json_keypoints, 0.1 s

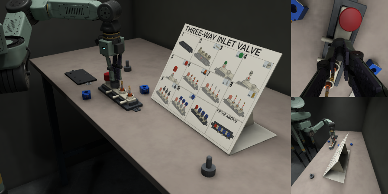R 605 33 934, 0 0 -100, 96 27 0, 12. Base. Camera 85 -993 1391, 49 76 -44, 83 -55 -2
{"arm": {"points": [605.1, 33.1, 1053.6, 590.0, 28.8, 933.6, 620.5, 37.2, 933.6]}, "base": [0.0, 0.0, 0.000]}

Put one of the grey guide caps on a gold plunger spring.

{"arm": {"points": [605.4, 34.2, 1052.6, 595.7, 36.3, 932.6, 615.2, 31.7, 932.6]}, "base": [0.1, 0.0, 0.000]}
